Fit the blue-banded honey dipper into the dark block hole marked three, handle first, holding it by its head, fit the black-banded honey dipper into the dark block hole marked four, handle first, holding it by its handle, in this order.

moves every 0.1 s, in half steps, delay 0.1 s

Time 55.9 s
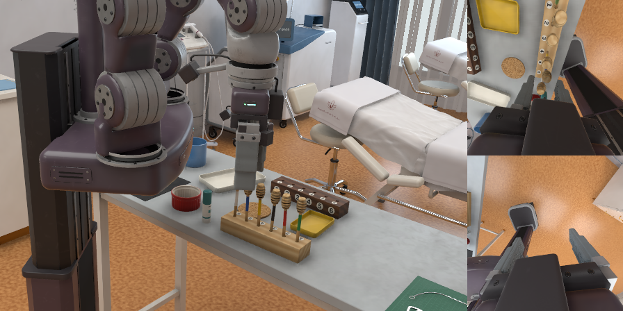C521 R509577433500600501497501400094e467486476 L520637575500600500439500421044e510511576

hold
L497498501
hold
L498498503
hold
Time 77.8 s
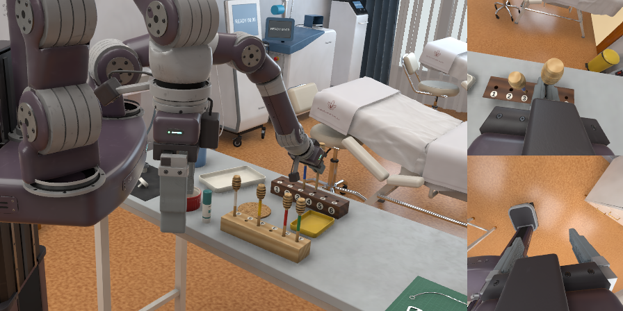C521 R487577401500600501498501400094e445486443 L574654629550564558576500435007e509560579

hold
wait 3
L498498499
L499498497
hold
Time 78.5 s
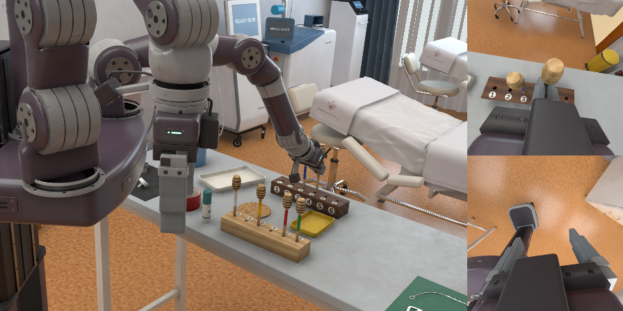C521 R487577401500600501498501400094e445486443 L574655630550564558576499435007e509561579

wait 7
L496498499
L494500501503500499500
L492500502
L492502502504500501500
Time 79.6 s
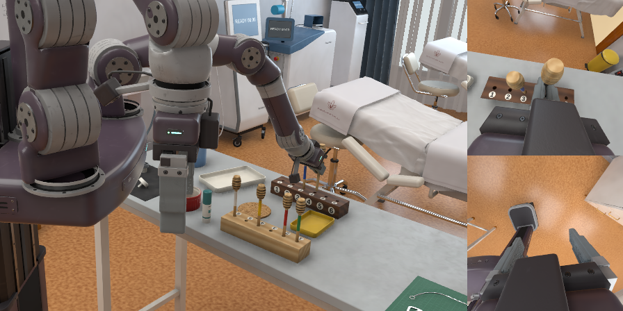C521 R487577401500600501498501400094e445486443 L574655629551564558576499435007e509561579

L492502502
L496506499
L497508501
L498508499
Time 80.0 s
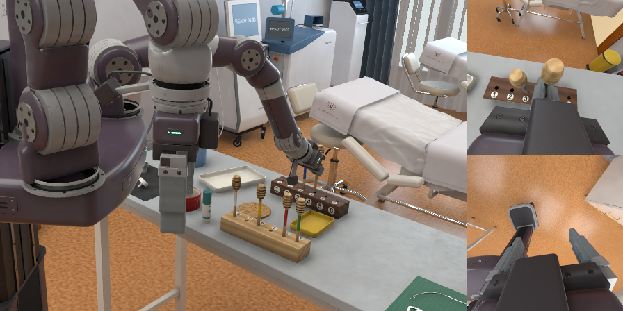C521 R487577401500600501498501400094e445486443 L573656630550563560576501435007e509562579

L498508499
L498510499
L497512501
L497508501
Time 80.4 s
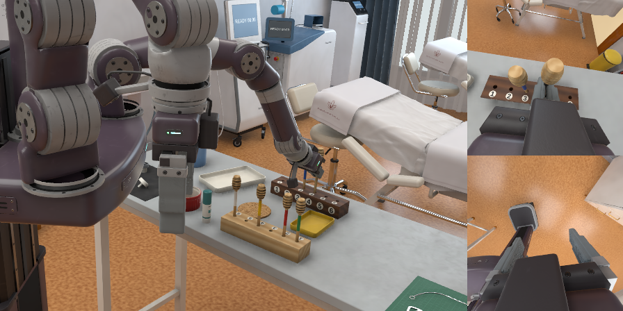C521 R487577401500600501498501400094e445486443 L573658630550563560576501435007e509564579

L497508501
L498508499
L498508499
L498508499
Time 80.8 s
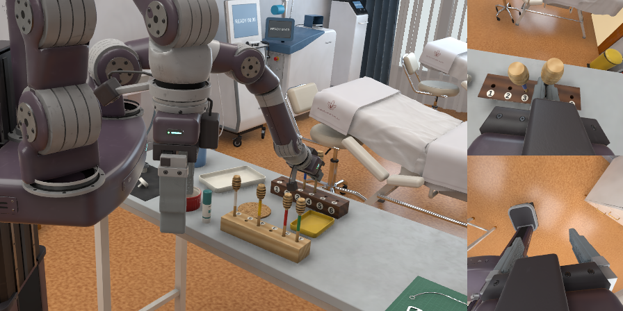C521 R487577401500600501498501400094e445486443 L573661630550563560576501435007e509566579

L498508499
L497508501
L497508501
L498508499
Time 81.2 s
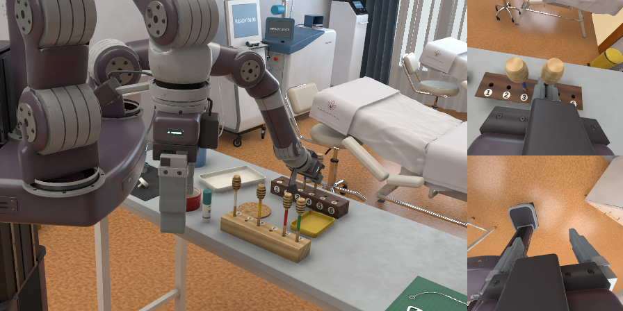C521 R487577401500600501498501400094e445486443 L573663630550563560576501435007e509569579

L498506499
hold
hold
hold
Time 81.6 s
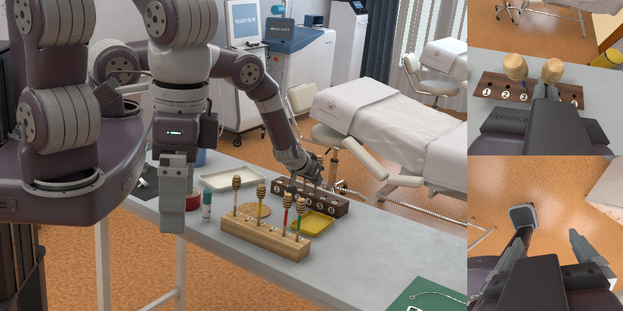C521 R487577401500600501498501400094e445486443 L573664630551562560576501435007e509570579

L498502499500500500519
hold
hold
hold
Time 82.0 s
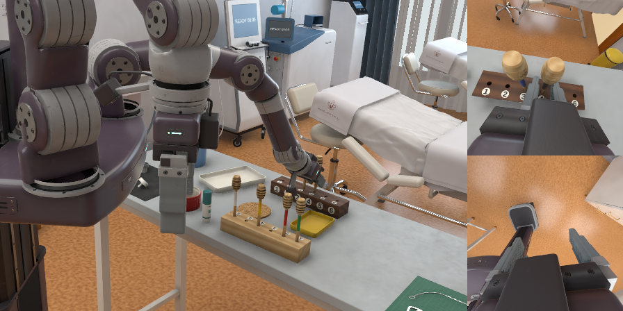C521 R487577401500600501498501400094e445486443 L573665630550562560576501435026e509571579

L493494496
L486490488
L476482475
L461470458
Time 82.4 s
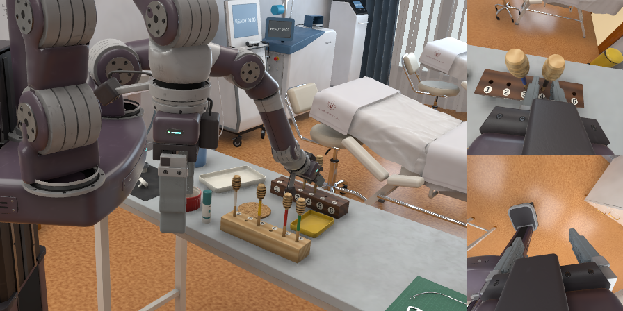C521 R487577401500600501498501400094e445486443 L571664628551562560576501435026e509569578

L451460447500500500540
L451452444500500500540
L457454453499500502524
L470466466
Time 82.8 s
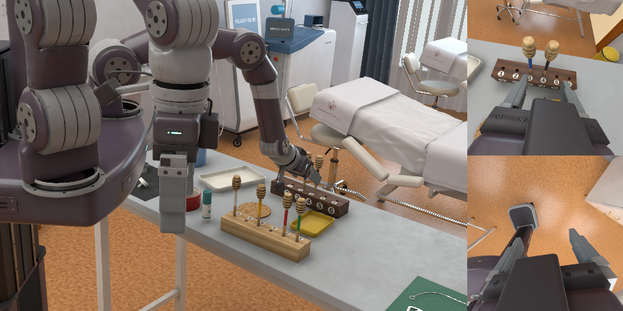C521 R487577401499600501498501400094e445486443 L562655617551562559575501434070e509556574

L483480482
L493492493
hold
hold
